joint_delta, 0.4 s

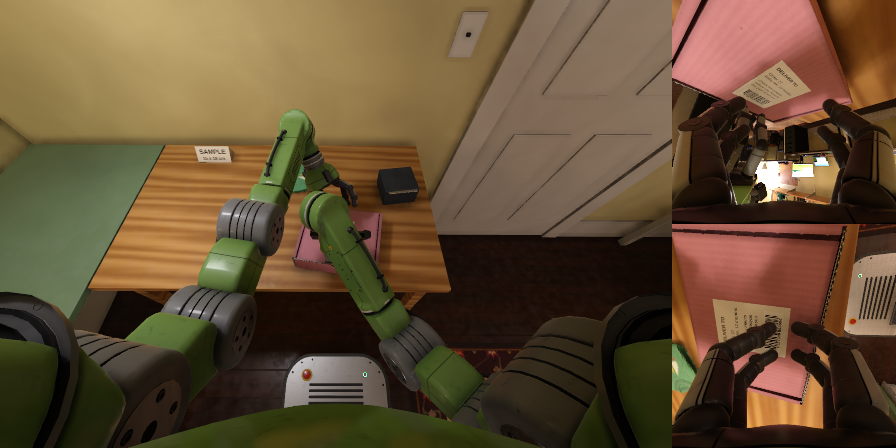R joints -36 -12 49 85 102 153 -32, 434 -6 96, 20 -11 -97, -98 3 -21, 15, tips 19 -16 146, 18 16 147, -18 16 147, -18 -16 147. L joints -10 35 42 17 95 -152 -146, 536 -5 132, -45 -41 -80, 67 -74 1, 86, tips 18 51 147, 18 -51 147, -18 -50 147, -18 51 147. Torso joints 706. Base. Head 0 57. Camera 103 0 740, 54 0 -84, 0 -100 0

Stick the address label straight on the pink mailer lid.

R523512522458497533475501t500500500i500501499m500500499r500500499 L542472601453525468548505t500502500i500497499m500498500r500503499 B500500500 E500500
